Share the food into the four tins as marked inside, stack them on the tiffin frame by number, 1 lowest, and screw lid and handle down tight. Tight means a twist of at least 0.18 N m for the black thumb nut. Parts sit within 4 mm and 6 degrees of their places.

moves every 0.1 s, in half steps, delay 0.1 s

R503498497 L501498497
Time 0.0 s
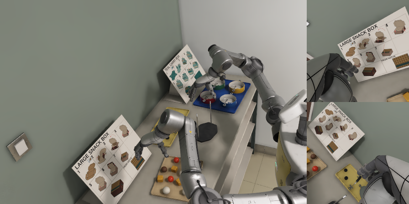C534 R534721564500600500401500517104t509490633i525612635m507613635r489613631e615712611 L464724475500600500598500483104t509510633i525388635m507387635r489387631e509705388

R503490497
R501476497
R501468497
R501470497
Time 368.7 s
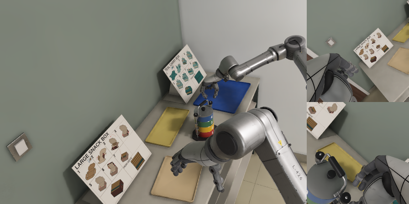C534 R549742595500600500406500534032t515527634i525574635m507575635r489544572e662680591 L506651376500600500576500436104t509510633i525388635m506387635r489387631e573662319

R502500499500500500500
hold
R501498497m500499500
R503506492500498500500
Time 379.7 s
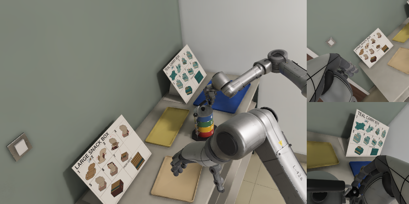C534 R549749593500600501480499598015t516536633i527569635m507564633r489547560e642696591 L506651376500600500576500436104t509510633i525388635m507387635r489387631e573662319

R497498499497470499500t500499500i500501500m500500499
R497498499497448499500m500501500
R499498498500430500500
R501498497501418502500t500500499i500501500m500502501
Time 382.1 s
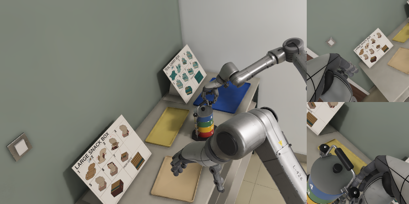C534 R549749594500600500408500540021t516533634i526570636m506571635r489544571e661684592 L506651376500600500576500436104t509510633i525388635m507387635r489387631e573662319

R501498497500548500500t502521492i498488496m500490496
R501498497500568500500t501519493i498487496r500500497e456532503
R499498498502580499500t502523492i498485496m500492498r500500497
R499498498502584499500t502524491i497484495m500492497r500500497
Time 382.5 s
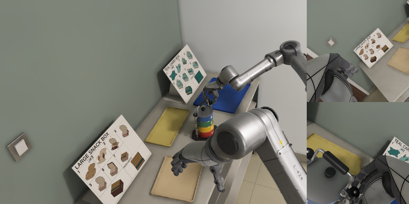C534 R549750593500600499428500570016t516535633i527569635m506566633r489544568e657687592 L506651376500600500576500436104t509510633i525388635m507387635r489387631e573662319

R499498498502584499500t502524491r500500497
R499498498502578499500t502525490r500501497
R497498499502550499500t502525490m500496498r500501497
R497498499t502525491m500498500r500501497
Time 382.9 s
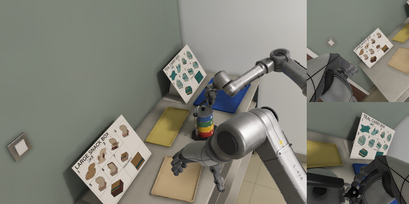C534 R549750594499600500476500597015t516534634i527568636m506562632r489544564e645696592 L506651376500600500576500436104t509510633i525388635m507387635r489387631e572662319

Rt502526490r500501498
Rt502526490r500501498
R502498499t502526490r500501499
Rt502526490m500496498r500501499
Rt502525490
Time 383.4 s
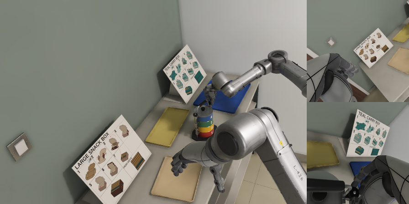C534 R549749593500600501480499598015t516535633i527569636m506564633r489546560e642697592 L506651376500600500576500436104t509510633i525388635m506387635r489387631e573662319

Rt502525490
R502498499t502525490
Rt502525490
Rt502525490i496484494
Rt502525490
Rt502523491
R502498499500492500500t501511497i498492498m500498500
R500498500500476500500t500499500i501500500m500501500
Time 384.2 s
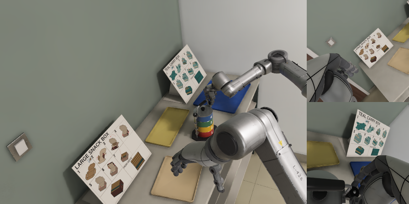C534 R549750593500600500479500598015t516535633i526570636m506564633r489546560e643697592 L506651376500600500576500436104t509510633i525388635m507387635r489387631e573662319

R500498500500454500500
R502498499498434501500i500501500
R502498499498422501500t500499500m500502501
R502498499498418501500i500501500m500502500
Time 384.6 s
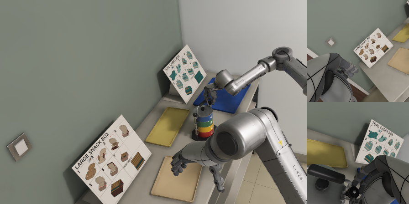C534 R549749594500600500451500587018t516534633i528571636m506565633r489546560e650693592 L506651376500600500576500436104t509510633i525388635m506387635r489387631e573662319

R504498498498416501500t499496500i500503500m500505500
R504498498498416501500i500503499m500505500
R502496499499438503500t500498500i500503499
R502496499500470504500i500500499
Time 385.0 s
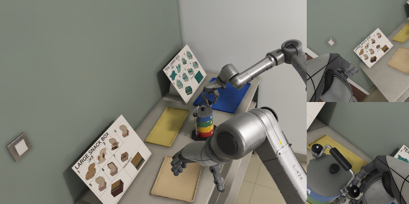C534 R549750594501600500408501538026t515530633i527575635m506570633r489546560e661684592 L506651376500600500576500436104t509510633i525388635m507387635r489387631e573662319

Rt500499500i500499500r500499502
R502498499500500500500m500499500
hold
hold
